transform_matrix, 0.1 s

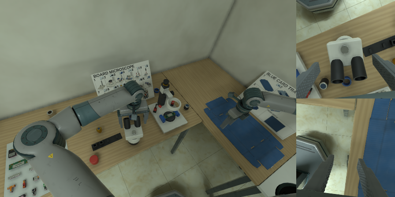R 458 -358 172, 0 0 -100, 17 -98 0, 53. L 580 186 210, 0 0 -100, 5 100 0, 118. Base. Camera 190 273 909, 59 -24 -77, -28 -96 8
right matrix: 0.985 0.174 -0.003 0.458 0.174 -0.985 -0.003 -0.358 -0.004 0.003 -1.000 0.172; gripper: 0.053
left matrix: -0.999 0.045 0.001 0.580 0.045 0.999 0.003 0.186 -0.001 0.003 -1.000 0.210; gripper: 0.118
base: 0.000 0.000 0.000

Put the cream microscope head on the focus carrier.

right matrix: 0.985 0.174 -0.003 0.458 0.174 -0.985 -0.004 -0.358 -0.004 0.003 -1.000 0.172
left matrix: -0.999 0.046 0.001 0.579 0.046 0.999 0.002 0.186 -0.001 0.002 -1.000 0.201
